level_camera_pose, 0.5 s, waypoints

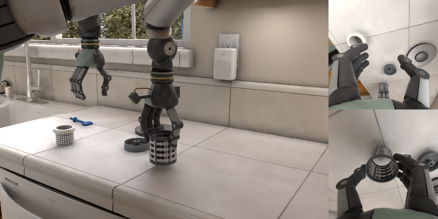R -6 273 863, -1 100 0, -65 0 76, 66, tips 0 -46 145, 23 31 146, 0 38 147, -23 32 146. L -242 198 1124, -1 100 0, 79 1 61, 70, tips 0 44 145, 23 -43 147, 0 -43 147, -23 -43 147. Base. Camera 357, 0 22 97, 100 0 0
R498568466499600500435500576066t500500500i500500500m500500500r500500500 L439550531499600500579501561070t500500500i500500500m500500500r500500500 B500500500

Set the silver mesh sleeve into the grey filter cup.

R485564490500600499411501546051t500517498i500493499m500486498r500491499 L439550531499600499579501561070t500501500
